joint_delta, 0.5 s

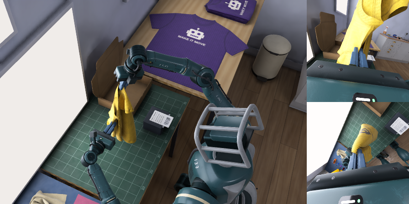R joints 143 2 -126 42 -37 95 73, 537 -61 485, 28 11 -95, -61 -75 -27, 3. L joints 59 26 -44 76 131 -60 -67, 555 5 265, 1 -100 -1, -100 -1 0, 3. Torso joints 265. Base. Camera 67 729 1579, 23 -56 -79, -89 -45 6

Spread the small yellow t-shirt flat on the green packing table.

R506533525547478483380497 L536547479540463493559503 B500500500
